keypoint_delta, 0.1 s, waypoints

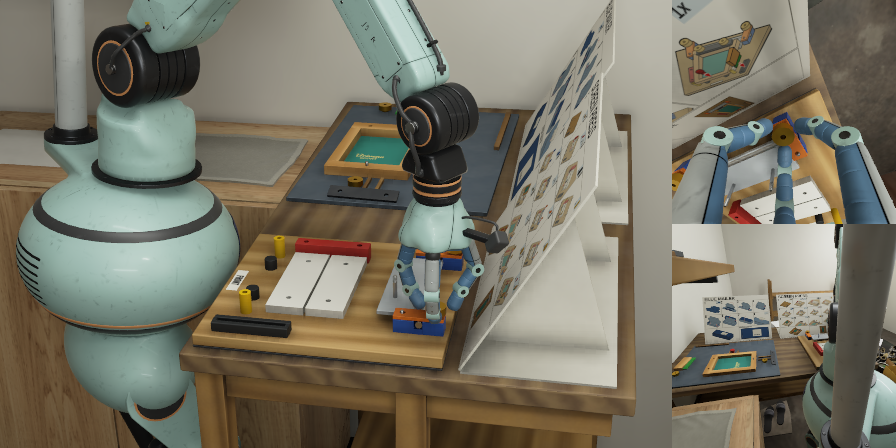R 106 703 1253, 0 100 0, -95 0 -32, 32, tips 0 -24 146, 21 12 146, -21 12 147. Base. Camera 766, -1 42 91, 100 3 0

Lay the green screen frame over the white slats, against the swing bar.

R500486500504499502495499499t500501500i500500500m500500500 B500500500
